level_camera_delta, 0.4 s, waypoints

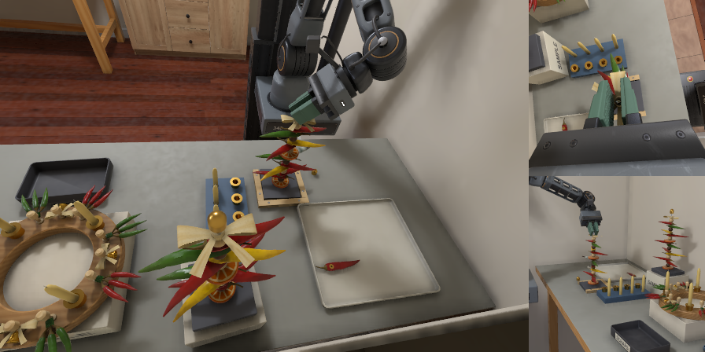R 115 317 428, -70 71 -10, -13 1 99, 13. Base. Camera 1392, 10 78 61, 99 -13 0

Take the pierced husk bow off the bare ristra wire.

R502465500500500500498 B500500500
